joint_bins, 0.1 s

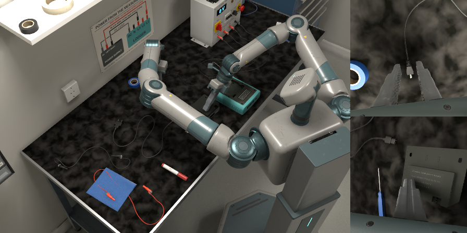R joints 108 10 -105 109 -74 42 -109, 470 175 66, -7 51 -86, 35 -79 -50, 0. L joints 103 33 -111 63 -74 83 -15, 758 323 30, 0 0 -100, -67 -74 0, 32. Torso joints 636. Base. Camera -600 790 1501, 59 -25 -77, -42 -91 -3

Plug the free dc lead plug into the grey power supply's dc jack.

127 128 128 128 127 128 128 0 127 128 128 128 128 127 128 64 128 128 128 128
